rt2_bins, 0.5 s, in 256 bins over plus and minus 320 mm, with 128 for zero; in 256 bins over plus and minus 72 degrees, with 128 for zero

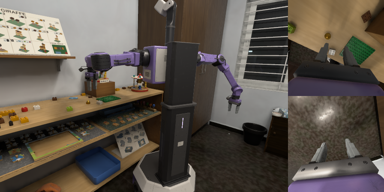R -15 -729 652, 0 0 -100, 100 7 0, 60. L 266 516 891, 4 4 -100, 70 -71 0, 48. Base. Camera -897 618 1120, 88 -40 -24, -41 -91 3

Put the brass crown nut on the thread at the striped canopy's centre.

0 128 128 128 128 128 128 92 124 135 112 126 130 115 124 128 128 128
